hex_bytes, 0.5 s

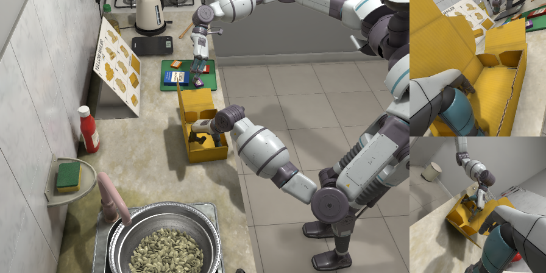R -33 1067 1442, -33 91 -25, 13 -22 -97, 56, tips 21 6 153, 21 110 155, 8 54 93. L 15 1194 1138, 1 100 1, 87 0 -49, 80, tips 22 10 153, 21 -126 154, 9 -54 93. Base. Camera 2112, 1 71 70, 100 -1 0

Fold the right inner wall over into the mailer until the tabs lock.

86565CAC57917727B988E7FF80D801800800800800800800800800800800800800560800800800800800800800800800800800800
